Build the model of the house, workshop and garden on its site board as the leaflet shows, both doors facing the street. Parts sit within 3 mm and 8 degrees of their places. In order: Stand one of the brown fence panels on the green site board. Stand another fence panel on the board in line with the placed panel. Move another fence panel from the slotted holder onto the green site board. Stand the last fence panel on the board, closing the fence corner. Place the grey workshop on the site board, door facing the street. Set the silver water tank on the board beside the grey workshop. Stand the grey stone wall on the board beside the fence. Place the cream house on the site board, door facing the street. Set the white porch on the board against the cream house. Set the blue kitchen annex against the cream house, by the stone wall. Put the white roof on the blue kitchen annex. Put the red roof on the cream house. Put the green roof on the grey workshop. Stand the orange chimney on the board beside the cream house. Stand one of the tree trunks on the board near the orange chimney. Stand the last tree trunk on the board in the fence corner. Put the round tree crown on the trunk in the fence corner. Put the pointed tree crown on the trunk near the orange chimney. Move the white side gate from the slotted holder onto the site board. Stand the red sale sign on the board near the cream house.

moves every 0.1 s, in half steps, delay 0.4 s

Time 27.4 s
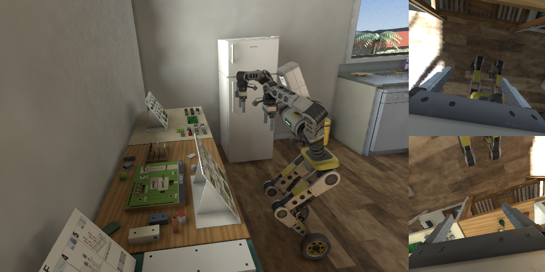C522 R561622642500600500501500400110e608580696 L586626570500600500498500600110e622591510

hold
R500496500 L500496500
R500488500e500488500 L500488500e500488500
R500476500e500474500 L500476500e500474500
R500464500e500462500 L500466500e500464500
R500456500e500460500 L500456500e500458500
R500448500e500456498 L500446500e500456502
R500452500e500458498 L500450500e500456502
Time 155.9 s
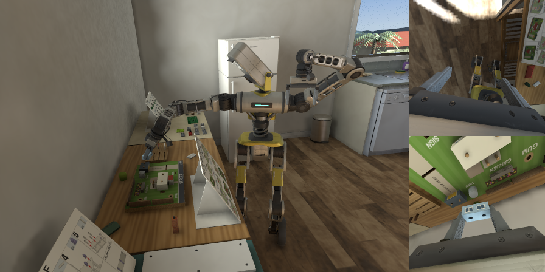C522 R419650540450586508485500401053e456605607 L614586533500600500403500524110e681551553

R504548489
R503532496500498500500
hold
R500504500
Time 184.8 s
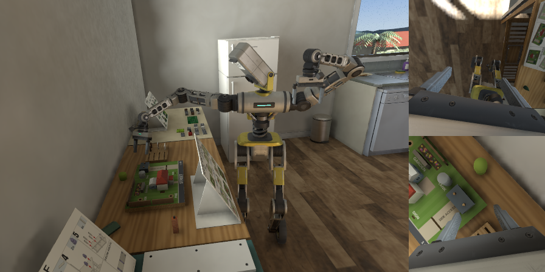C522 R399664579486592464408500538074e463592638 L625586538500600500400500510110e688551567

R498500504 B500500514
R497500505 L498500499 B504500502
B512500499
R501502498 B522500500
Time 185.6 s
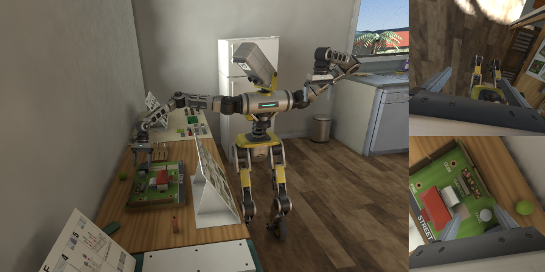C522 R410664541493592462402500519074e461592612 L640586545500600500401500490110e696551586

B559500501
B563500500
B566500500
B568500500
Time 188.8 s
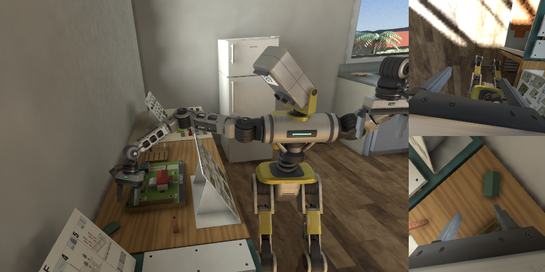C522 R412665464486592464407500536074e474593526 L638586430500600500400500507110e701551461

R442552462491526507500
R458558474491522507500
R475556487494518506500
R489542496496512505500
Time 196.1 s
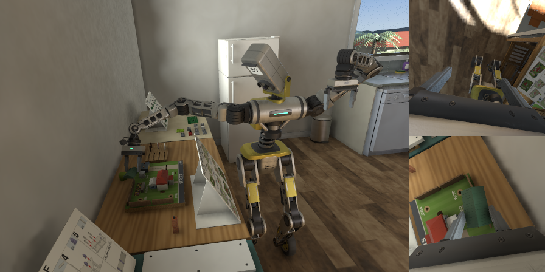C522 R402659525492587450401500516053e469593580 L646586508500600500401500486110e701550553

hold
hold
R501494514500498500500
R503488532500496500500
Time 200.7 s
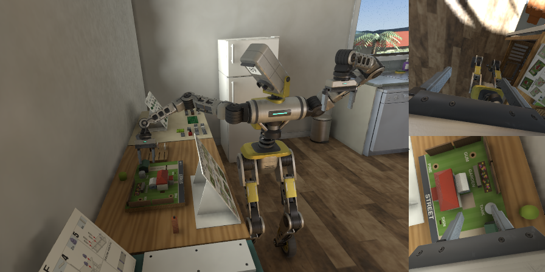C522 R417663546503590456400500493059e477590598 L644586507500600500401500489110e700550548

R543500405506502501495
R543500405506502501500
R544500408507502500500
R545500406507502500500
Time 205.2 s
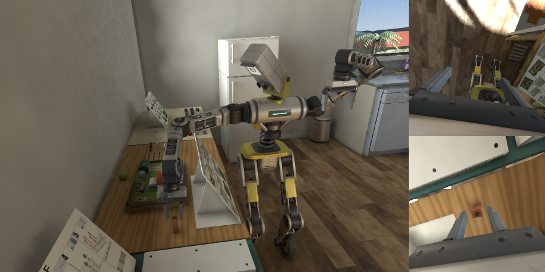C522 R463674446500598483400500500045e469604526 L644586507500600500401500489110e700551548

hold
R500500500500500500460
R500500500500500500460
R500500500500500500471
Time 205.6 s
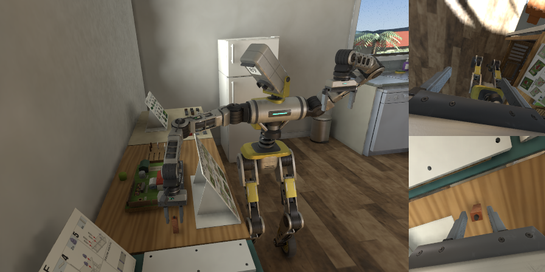C522 R463677446500598483400500500045e469605525 L644586507500600500401500489110e700551548

hold
hold
hold
hold
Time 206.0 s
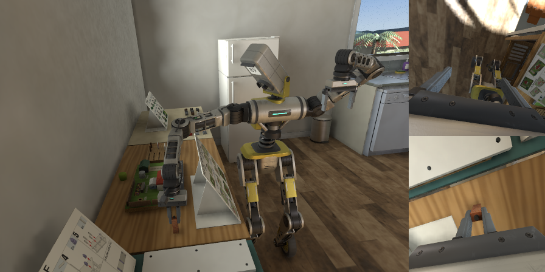C522 R463677446500598483400500500021e469605525 L644586507500600500401500489110e700551548

hold
R500484500
R500466504
R493448521
R485438542
R477444565500498500500
R471458583501496498500
R466472591501494498500
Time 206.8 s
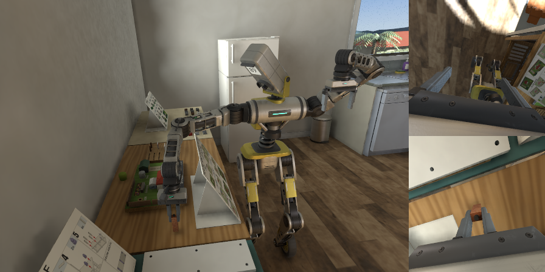C522 R463674446500598482400500499021e469604526 L644586506500600500401500489110e700551548

R466482596
R467490598500496500500
R465494597500496500500e500496592
R465500597501496498500e506500589
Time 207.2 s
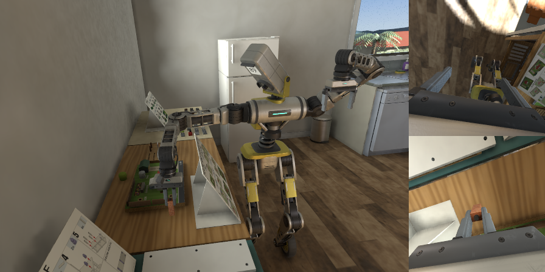C522 R458662459500598482400500498021e464601541 L644586507500600500401500489110e700551548

R465508597501496498500e512498583
R466514596500496500500e515498578
R469520590502496501500
R473528575
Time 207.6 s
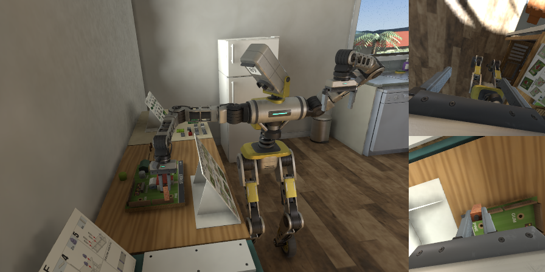C522 R451659480500598482400500495021e463599561 L644586507500600500401500489110e700551548

R480534555500498500500
R488530532
R494522515
R497512505
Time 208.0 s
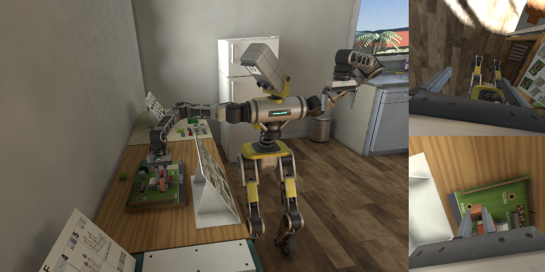C522 R443662501501598482400500492021e466598578 L644586507500600500401500489110e700550548

hold
hold
R501500498
hold
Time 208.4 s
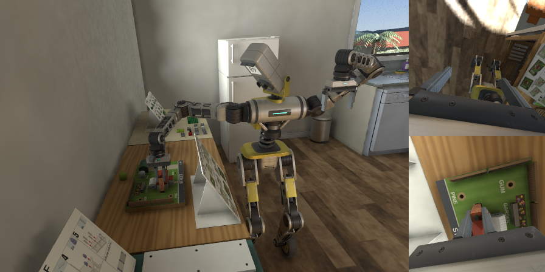C522 R440668509502598482400500491021e468598583 L644586507500600500401500489110e700550548

hold
hold
R501500498
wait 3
R500508500
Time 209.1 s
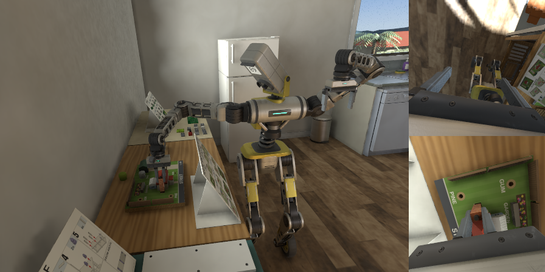C522 R440669509501598482400500491021e468598583 L644586507500600500401500489110e700550548

R497516501
R497518501
R500514500
R501512498
R500510500
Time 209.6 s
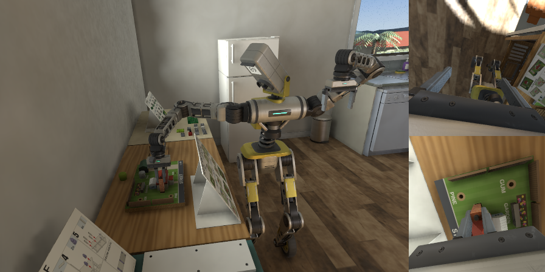C522 R441670509501598482400500491021e468598583 L644586507500600500401500489110e700550548

R500508500
R500506500
R500504500
hold
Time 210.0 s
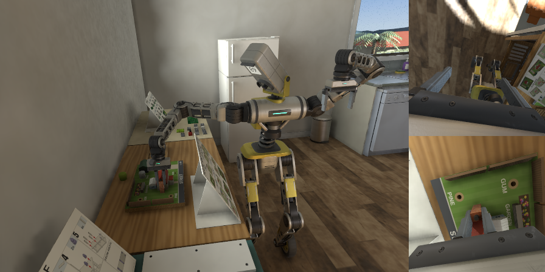C522 R440673509501598482400500491021e468599582 L644586507500600500401500489110e700550548

hold
R500502500500500500511
hold
hold
hold
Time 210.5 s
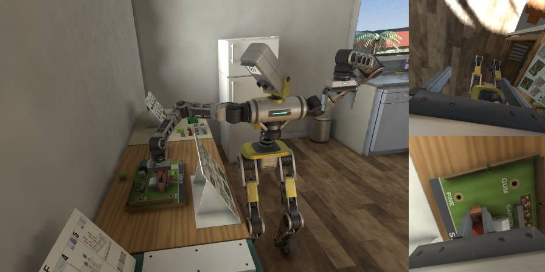C522 R440674509501598482400500491021e467599582 L644586507500600500401500489110e700550548

R500490500e501506503
R500476500e503504506
R496458502500502500500e504498509
R490442510503504499500e506492513
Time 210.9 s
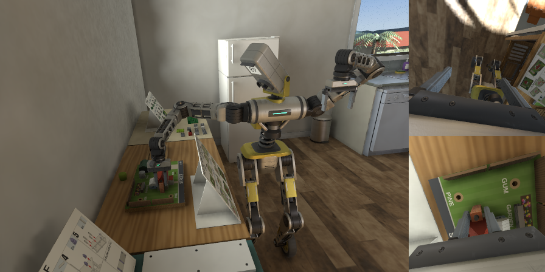C522 R440675509501598482400500491032e467599582 L644586507500600500401500489110e700550548

R473446526504512500500
R453466545507524500500
R439484555507534500500
R433494561510536499500
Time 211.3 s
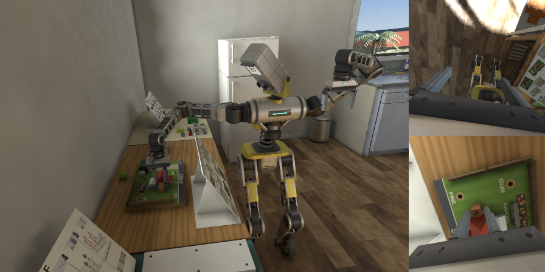C522 R440668509501598482400500492032e468599583 L644586507500600500401500489110e700550548

R436498560510534499497
R438504559508534498500e499500497
R443508555507532500500e495508493
R451512546507526500500
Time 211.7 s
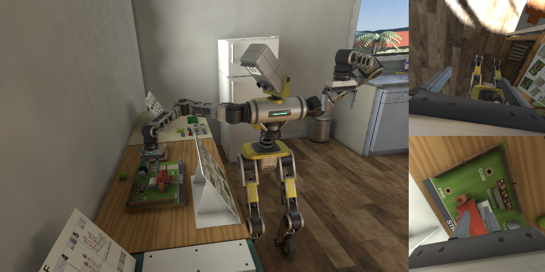C522 R429661519499599487401500511032e469597586 L644586507500600500401500489110e700551548

R465516533505520499500
R477518519503510499500
R490514510502504501500
hold
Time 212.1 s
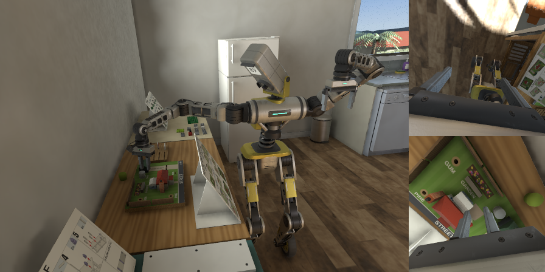C522 R416662532498600494406500535029e469596585 L644586507500600500401500489110e700551548

R499502502
hold
hold
B496500500
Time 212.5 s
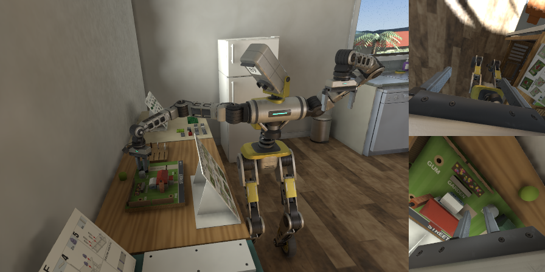C522 R412665536498600496409500542029e468597583 L644586507500600500401500489110e700551548

B483500500
B468500500
B457500500
B456500500
B465500500
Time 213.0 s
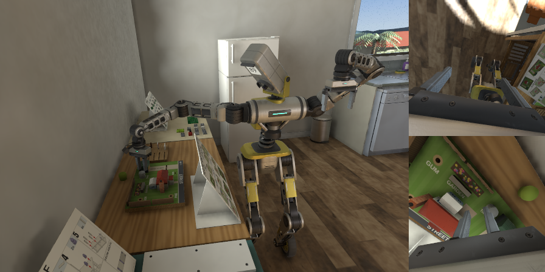C522 R412665536498600496409500542029e468597583 L644586507500600500401500489110e700551548

B481500499
B495500494
B502500482
B502500466
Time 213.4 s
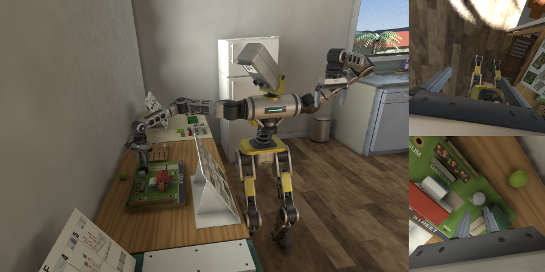C522 R410665553498600496409500542029e466597599 L642586524500600500401500489110e698551564

R500500504 B501500450
R499500506 L497498501 B500500439
L498500499 B500500435
B499500436
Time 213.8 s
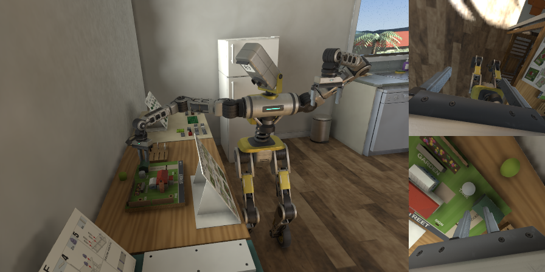C522 R409665561498600496410500544029e466597607 L640586527500600500400500492110e697551567

B499500442
B500500452
B500500467
R501500496 B500500485
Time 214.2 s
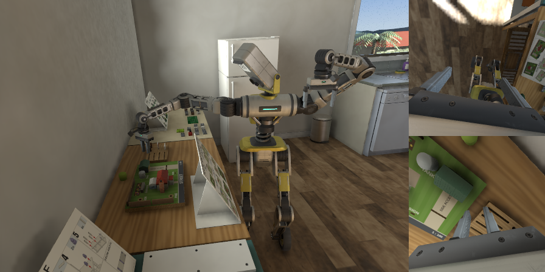C522 R406665593497600497419500558029e470597628 L627586519500600500400500509110e690550548

R499500496 L502500500
hold
hold
hold
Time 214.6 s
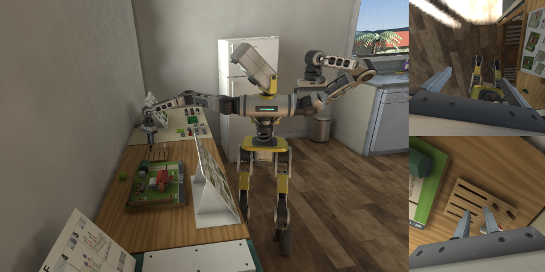C522 R407665620497600497428500570029e476597645 L616586514500600500403500523110e682550534

R496498511500502500500
R490498523500506498500
R483504538503514496500
R478512547503518496500
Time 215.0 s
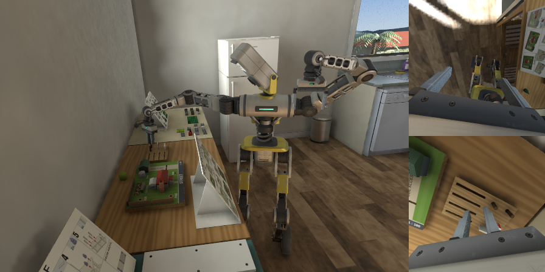C522 R407665620497600497429500570029e476597645 L616586514500600500403500524110e682551534

R480522543502518498500
R486530532502516498500
R491528517502510498500
R497520508502506498500
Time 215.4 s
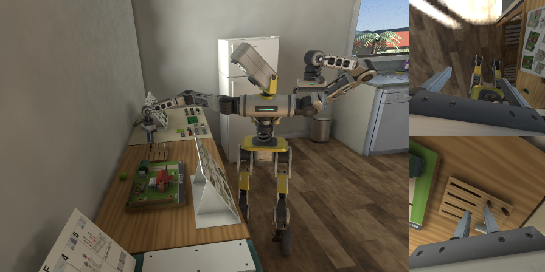C522 R405665625498600498432500574029e475597644 L616586514500600500403500524110e682551534

R500510502
hold
hold
R498514500
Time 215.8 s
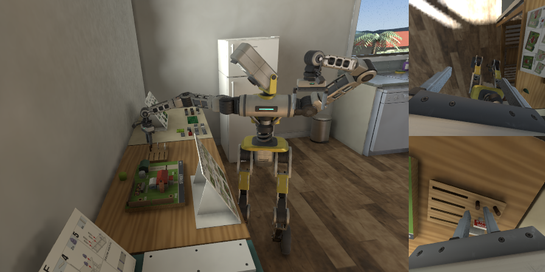C522 R402671632500600499441500581029e472600641 L615586514500600500403500524110e682551534

R498526500
R498528500
R500524500
R500520500
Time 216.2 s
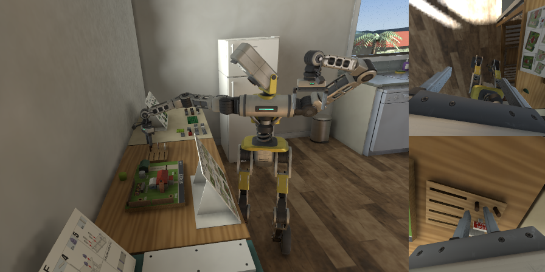C522 R402672632500600500442500582029e472600640 L616586514500600500403500524110e682551534

R500516500
R500512500
hold
R500502500
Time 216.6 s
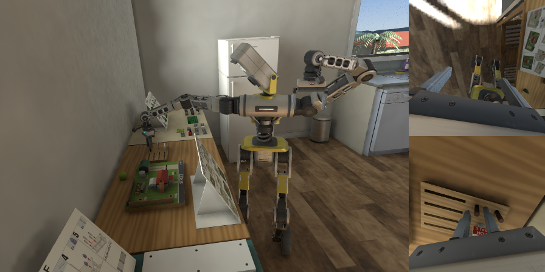C522 R402678632500600500442500582029e471602638 L615586514500600500403500524110e682551533

R500500498500500500471
hold
R500500500
hold
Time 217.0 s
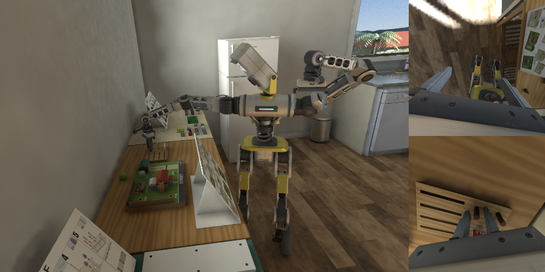C522 R402680632500600500442500582029e470603638 L615586514500600500403500524110e682551533

hold
hold
hold
hold
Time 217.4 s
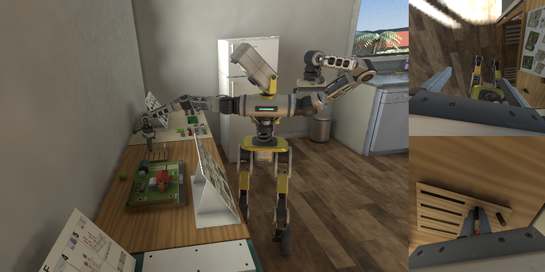C522 R402680632500600500442500582011e470603638 L616586514500600500403500524110e682551533

R500500502
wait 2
R500484500
R502466498e510494514
R515448486e517480527
R526438470e525470531
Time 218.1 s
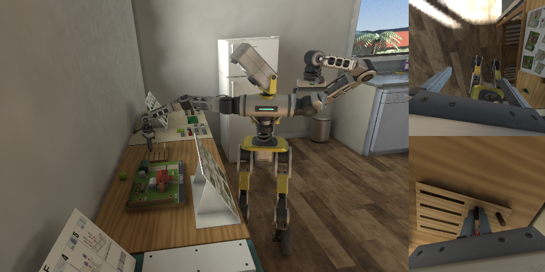C522 R402680632500600500442500582011e470603638 L615586514500600500403500524110e682551533

R542442446
R556454427
R562466413
R561476409
